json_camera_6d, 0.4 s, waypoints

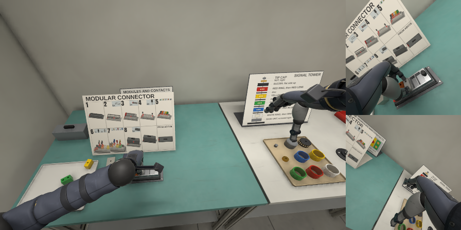R 326 22 444, 0 73 68, -10 -68 73, 96, tips 15 -12 123, 21 106 124, 4 106 125, -13 107 122, -28 104 102. L -137 227 624, 0 71 70, 8 70 -71, 9, tips 15 -30 124, 16 -64 125, 6 -44 70, -10 -41 62, -21 -39 56. Base. Head -6 43. Camera 655, 0 -73 -68
{"right": {"position": [0.326, 0.022, 0.444], "rotation": [-0.995, 0.069, -0.075, -0.102, -0.677, 0.729], "gripper": 0.096, "thumb": [0.015, -0.012, 0.123], "index": [0.021, 0.106, 0.124], "middle": [0.004, 0.106, 0.125], "ring": [-0.013, 0.107, 0.122], "little": [-0.028, 0.104, 0.102]}, "left": {"position": [-0.137, 0.227, 0.624], "rotation": [0.997, -0.050, 0.057, 0.076, 0.698, -0.712], "gripper": 0.009, "thumb": [0.015, -0.030, 0.124], "index": [0.016, -0.064, 0.125], "middle": [0.006, -0.044, 0.070], "ring": [-0.010, -0.041, 0.062], "little": [-0.021, -0.039, 0.056]}, "base": [0.000, 0.000, 0.000], "head": [-0.102, 0.748]}

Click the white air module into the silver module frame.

{"right": {"position": [0.326, 0.022, 0.445], "rotation": [-0.995, 0.069, -0.075, -0.102, -0.676, 0.730], "gripper": 0.096, "thumb": [0.015, -0.012, 0.123], "index": [0.021, 0.106, 0.124], "middle": [0.004, 0.106, 0.125], "ring": [-0.013, 0.107, 0.122], "little": [-0.028, 0.104, 0.102]}, "left": {"position": [-0.137, 0.227, 0.623], "rotation": [0.997, -0.049, 0.059, 0.076, 0.677, -0.732], "gripper": 0.000, "thumb": [0.017, -0.048, 0.119], "index": [0.018, -0.046, 0.119], "middle": [0.006, -0.044, 0.068], "ring": [-0.010, -0.041, 0.061], "little": [-0.021, -0.041, 0.055]}, "base": [0.000, 0.000, 0.000], "head": [-0.102, 0.748]}
